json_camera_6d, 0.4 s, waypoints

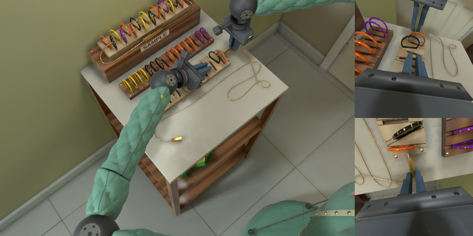R 210 -269 1195, 2 41 91, -63 -70 33, 10. L 105 -184 1159, 71 -35 61, 63 70 -33, 10. Camera 1017, -2 -42 -91
{"right": {"position": [0.210, -0.269, 1.195], "rotation": [-0.778, 0.577, -0.248, -0.628, -0.703, 0.334], "gripper": 0.010}, "left": {"position": [0.105, -0.184, 1.159], "rotation": [0.313, -0.622, -0.718, 0.629, 0.702, -0.334], "gripper": 0.010}}

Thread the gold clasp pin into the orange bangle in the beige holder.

{"right": {"position": [0.196, -0.256, 1.191], "rotation": [-0.778, 0.577, -0.248, -0.628, -0.703, 0.334], "gripper": 0.000}, "left": {"position": [0.105, -0.184, 1.159], "rotation": [0.312, -0.621, -0.719, 0.629, 0.702, -0.334], "gripper": 0.010}}
